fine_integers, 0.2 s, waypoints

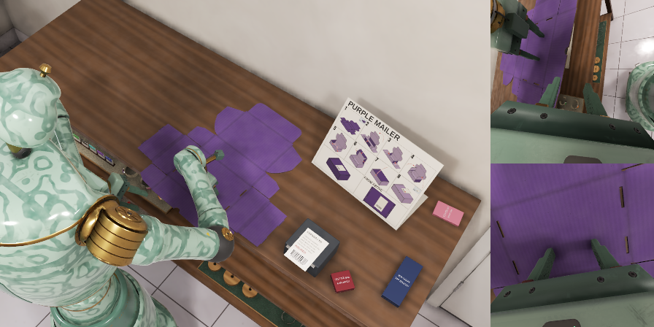R 456 -118 17, 26 -3 -96, -11 -99 0, 70. L 277 0 50, 53 -48 -70, -76 8 -64, 45. Base. Camera -211 -731 1493, 46 32 -83, 59 -80 2
45627,-11815,1707,30941,-1656,4163,6999,27706,22,4985,-16852,21986,-11532,4470,0,0,0

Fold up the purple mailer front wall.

43303,-11934,1078,30921,-1544,4057,7000,27819,-37,4950,-16889,21987,-11487,4470,-10,-14,0
